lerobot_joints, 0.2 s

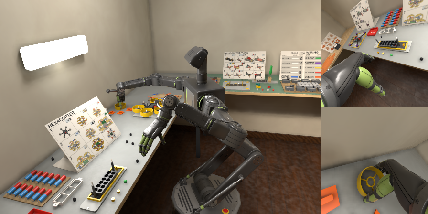R joints 86 58 -90 60 52 -83 89, 548 -592 844, 2 -1 -100, 11 -99 1, 94, tips 15 -12 123, 21 99 126, 4 96 125, -13 94 122, -28 95 107. L joints 103 86 -75 122 -105 92 -127, 402 399 1008, 0 -1 -100, -94 -35 1, 96, tips 15 12 123, 21 -106 124, 4 -106 125, -13 -107 122, -28 -104 102. Torso joints 313. Base. Camera 494 1298 1590, -14 -91 -39, -98 19 -8
{"right_j1.pos": 86.0, "right_j2.pos": 58.0, "right_j3.pos": -89.8, "right_j4.pos": 59.6, "right_j5.pos": 52.2, "right_j6.pos": -83.3, "right_j7.pos": 89.3, "right_grip.pos": 98, "right_thumb_x.pos": 15.3, "right_thumb_y.pos": -11.6, "right_thumb_z.pos": 122.6, "right_index_x.pos": 21.1, "right_index_y.pos": 99.1, "right_index_z.pos": 126.3, "right_middle_x.pos": 3.9, "right_middle_y.pos": 95.6, "right_middle_z.pos": 125.1, "right_ring_x.pos": -12.7, "right_ring_y.pos": 94.1, "right_ring_z.pos": 121.8, "right_little_x.pos": -27.8, "right_little_y.pos": 94.6, "right_little_z.pos": 106.8, "left_j1.pos": 103.5, "left_j2.pos": 85.7, "left_j3.pos": -75.5, "left_j4.pos": 122.0, "left_j5.pos": -104.5, "left_j6.pos": 92.0, "left_j7.pos": -126.7, "left_grip.pos": 100, "left_thumb_x.pos": 15.0, "left_thumb_y.pos": 12.0, "left_thumb_z.pos": 123.1, "left_index_x.pos": 21.1, "left_index_y.pos": -105.7, "left_index_z.pos": 124.2, "left_middle_x.pos": 4.0, "left_middle_y.pos": -106.2, "left_middle_z.pos": 125.3, "left_ring_x.pos": -12.6, "left_ring_y.pos": -106.9, "left_ring_z.pos": 121.5, "left_little_x.pos": -28.2, "left_little_y.pos": -104.4, "left_little_z.pos": 102.2, "t1.pos": 312.7, "forward.pos": 0.0, "left.pos": 0.0, "turn_left.pos": 0.0}

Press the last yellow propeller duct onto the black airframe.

{"right_j1.pos": 86.0, "right_j2.pos": 58.0, "right_j3.pos": -89.8, "right_j4.pos": 59.5, "right_j5.pos": 52.4, "right_j6.pos": -83.2, "right_j7.pos": 89.3, "right_grip.pos": 82, "right_thumb_x.pos": 15.3, "right_thumb_y.pos": 21.3, "right_thumb_z.pos": 127.6, "right_index_x.pos": 20.2, "right_index_y.pos": 82.5, "right_index_z.pos": 127.7, "right_middle_x.pos": 4.0, "right_middle_y.pos": 79.7, "right_middle_z.pos": 124.0, "right_ring_x.pos": -12.7, "right_ring_y.pos": 89.8, "right_ring_z.pos": 121.8, "right_little_x.pos": -27.8, "right_little_y.pos": 91.2, "right_little_z.pos": 108.3, "left_j1.pos": 103.5, "left_j2.pos": 85.6, "left_j3.pos": -75.5, "left_j4.pos": 122.0, "left_j5.pos": -104.5, "left_j6.pos": 92.0, "left_j7.pos": -126.7, "left_grip.pos": 100, "left_thumb_x.pos": 15.0, "left_thumb_y.pos": 12.0, "left_thumb_z.pos": 123.1, "left_index_x.pos": 21.1, "left_index_y.pos": -105.6, "left_index_z.pos": 124.2, "left_middle_x.pos": 4.0, "left_middle_y.pos": -106.2, "left_middle_z.pos": 125.3, "left_ring_x.pos": -12.6, "left_ring_y.pos": -106.9, "left_ring_z.pos": 121.5, "left_little_x.pos": -28.2, "left_little_y.pos": -104.4, "left_little_z.pos": 102.2, "t1.pos": 312.6, "forward.pos": 0.1, "left.pos": 0.0, "turn_left.pos": 0.0}
